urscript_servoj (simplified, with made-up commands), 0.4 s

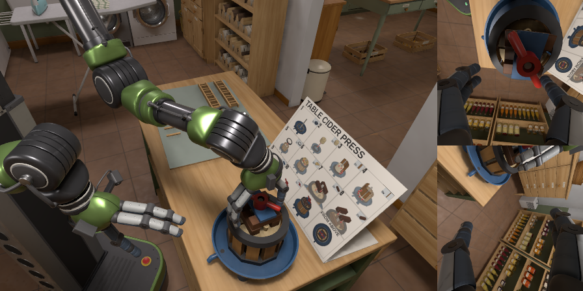R joints -8 -17 133 0 -106 0, 459 -171 294, 76 10 -64, 63 8 77, 126, tips 0 -75 146, 12 74 147, -12 74 147. L joints -27 27 73 -32 -78 -113, 635 -10 225, 4 -11 -99, 79 61 -4, 101, tips 0 61 145, 12 -57 147, -12 -58 147. Torso joints 822. Base. Camera 639 -407 773, -18 72 -67, 97 24 1
right: servoj([-0.1339, -0.2913, 2.3223, 0.0001, -1.8493, -0.0005])
right: rq_move(0)
right: set_thumb([0.000, -0.075, 0.146])
right: set_index([0.012, 0.074, 0.147])
right: set_middle([-0.012, 0.074, 0.147])
left: servoj([-0.4705, 0.4686, 1.2817, -0.5543, -1.3697, -1.9671])
left: rq_move(50)
left: set_thumb([0.000, 0.061, 0.145])
left: set_index([0.012, -0.057, 0.147])
left: set_middle([-0.012, -0.058, 0.147])
set_torso([0.822])
set_base([0.000, 0.000, 0.0000])

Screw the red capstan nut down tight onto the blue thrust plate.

right: servoj([-0.1299, -0.2920, 2.3222, 0.0021, -1.8484, -0.0041])
left: servoj([-0.5036, 0.4850, 1.2550, -0.5664, -1.3744, -1.9342])
left: rq_move(73)
left: set_thumb([0.000, 0.059, 0.145])
left: set_middle([-0.012, -0.058, 0.146])
set_base([0.000, 0.000, 0.0007])
